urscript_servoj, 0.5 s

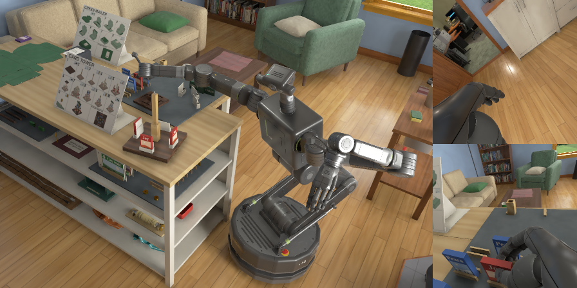R joints 121 64 -109 39 43 -87 145, 481 -836 91, 30 -64 -71, -90 -43 0, 7, tips 15 36 124, 24 58 125, 6 58 125, -10 41 57, -22 41 52. L joints 87 127 -29 137 104 -87 50, 277 428 173, 0 0 -100, -86 -50 0, 96, tips 15 12 123, 21 -106 124, 4 -106 125, -13 -107 122, -28 -104 102. Torso joints 114. Base. Camera 1164 1124 1183, -43 -67 -60, -87 49 7
servoj([2.1039, 1.1134, -1.8941, 0.6812, 0.7483, -1.5206, 2.5325]) # right
rq_move(235) # right
set_thumb([0.015, 0.036, 0.124]) # right
set_index([0.024, 0.058, 0.125]) # right
set_middle([0.006, 0.058, 0.125]) # right
set_ring([-0.010, 0.041, 0.057]) # right
set_little([-0.022, 0.041, 0.052]) # right
servoj([1.5203, 2.2101, -0.5036, 2.3890, 1.8131, -1.5103, 0.8802]) # left
rq_move(0) # left
set_thumb([0.015, 0.012, 0.123]) # left
set_index([0.021, -0.106, 0.124]) # left
set_middle([0.004, -0.106, 0.125]) # left
set_ring([-0.013, -0.107, 0.122]) # left
set_little([-0.028, -0.104, 0.102]) # left
set_torso([0.114])
set_base([0.000, 0.000, 0.0000])

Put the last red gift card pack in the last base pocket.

servoj([2.3176, 1.1661, -1.8587, 0.8291, 0.6351, -1.6094, 2.3530]) # right
rq_move(255) # right
set_thumb([0.016, 0.047, 0.121]) # right
set_index([0.023, 0.053, 0.124]) # right
set_middle([0.006, 0.052, 0.123]) # right
set_ring([-0.011, 0.043, 0.056]) # right
set_little([-0.021, 0.041, 0.051]) # right
servoj([1.5209, 2.2104, -0.5046, 2.3896, 1.8129, -1.5100, 0.8802]) # left
